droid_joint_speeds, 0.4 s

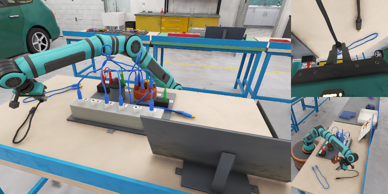R joints 27 39 56 -27 109 130, 801 -479 67, -56 -21 -80, 35 -94 0, 14. Base. Camera 1303 220 485, -81 -29 -50, -34 94 0

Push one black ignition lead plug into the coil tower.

[0.04, -0.61, 0.68, 0.41, -0.40, 0.15, 1.00, 0.000, 0.000, 0.000]
